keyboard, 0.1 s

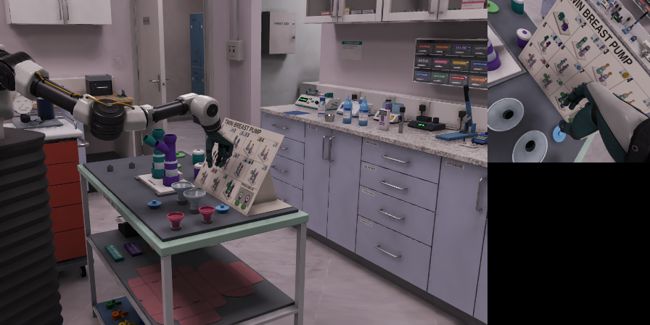R -101 442 1647, -14 99 -8, 60 15 79, 30, tips 15 24 124, 24 70 125, 6 70 125, -10 40 66, -21 39 60. Base. Camera 613, 0 26 97, 100 0 0

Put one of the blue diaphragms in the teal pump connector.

> d6 f16 s12 i1 e2 l1
